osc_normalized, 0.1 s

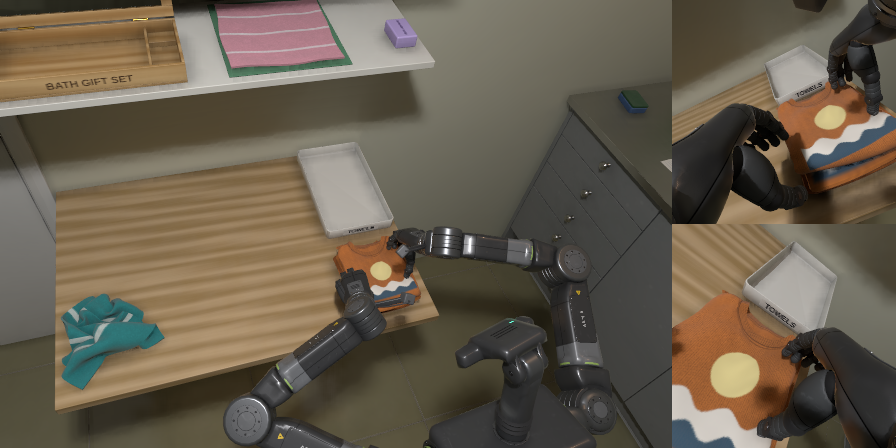R 629 -28 89, 0 10 -99, 100 -1 0, 83, tips 15 -2 124, 21 96 126, 4 96 126, -13 97 122, -27 94 107. L 546 120 116, 19 -29 -94, -97 5 -22, 59, tips 15 -8 125, 21 -83 125, 4 -82 125, -12 -84 122, -27 -85 109. Base. Camera -48 537 1244, 56 -30 -77, -36 -93 9

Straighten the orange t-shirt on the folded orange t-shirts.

[0.001, 0.002, -0.006, 0.000, 0.000, 0.000, -0.74, 0.000, 0.000, 0.000, 0.000, 0.000, 0.000, 0.000, 0.000, 0.000, 0.000, 0.000, 0.000, 0.000, 0.000, 0.000, 0.010, -0.029, -0.005, 0.054, -0.015, 0.013, -0.09, 0.000, 0.000, 0.000, 0.000, 0.007, 0.000, 0.000, 0.008, 0.000, 0.000, 0.007, 0.000, 0.000, 0.000, 0.000, 0.000, 0.000, 0.000]
